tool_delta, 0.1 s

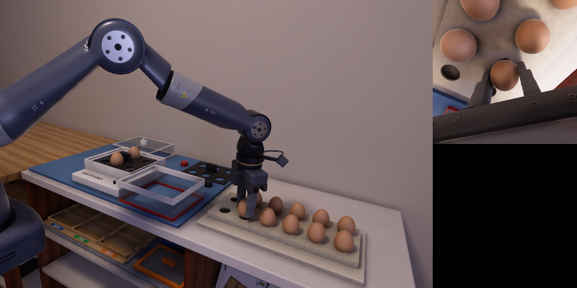R 97 373 652, 0 100 -1, 37 -1 -93, 40. Base. Camera 426, 2 29 96, 100 -6 0

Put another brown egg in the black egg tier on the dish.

R493490470500500500494 B500500500
